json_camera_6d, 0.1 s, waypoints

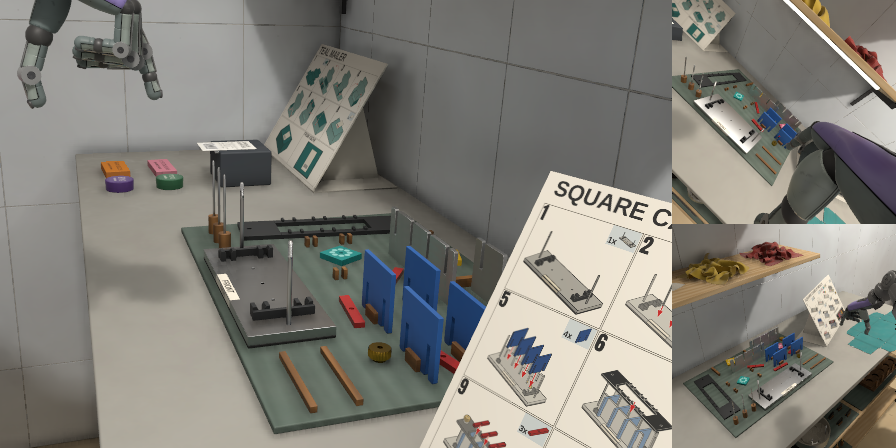R -218 -122 681, -4 95 31, 89 -10 43, 57, tips 15 -4 122, 16 100 120, 6 36 87, -9 32 79, -18 32 70. Base. Camera 1229, 4 -95 -32
{"arm": {"position": [-0.218, -0.122, 0.681], "rotation": [-0.444, -0.300, 0.844, 0.895, -0.103, 0.434], "gripper": 0.057, "thumb": [0.015, -0.004, 0.122], "index": [0.016, 0.100, 0.120], "middle": [0.006, 0.036, 0.087], "ring": [-0.009, 0.032, 0.079], "little": [-0.018, 0.032, 0.070]}, "base": [0.000, 0.000, 0.000]}

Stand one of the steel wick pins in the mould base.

{"arm": {"position": [-0.213, -0.120, 0.730], "rotation": [-0.444, -0.301, 0.844, 0.895, -0.105, 0.433], "gripper": 0.053, "thumb": [0.015, 0.001, 0.122], "index": [0.016, 0.101, 0.119], "middle": [0.006, 0.036, 0.087], "ring": [-0.009, 0.032, 0.078], "little": [-0.018, 0.032, 0.071]}, "base": [0.000, 0.000, 0.000]}
